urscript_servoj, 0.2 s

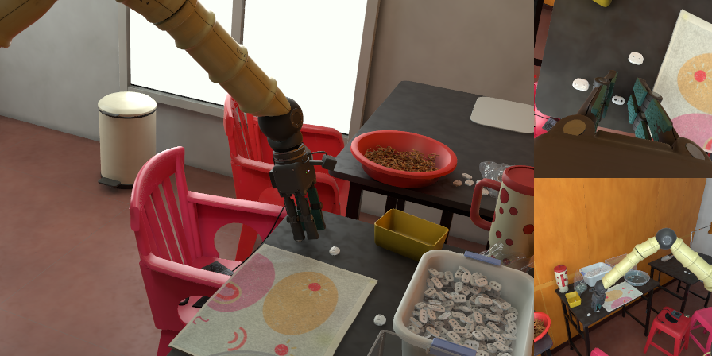R joints 132 8 5 88 -41 -35 -106, 896 -316 37, 25 -25 -94, -71 -71 0, 30. Torso joints 447. Camera 319 -1402 764, 36 82 -45, 93 -37 7
servoj([2.3003, 0.1368, 0.0800, 1.5377, -0.7147, -0.6063, -1.8585])
rq_move(187)
set_torso([0.447])

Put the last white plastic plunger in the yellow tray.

servoj([2.2890, 0.1357, 0.0784, 1.5398, -0.7213, -0.5908, -1.8589])
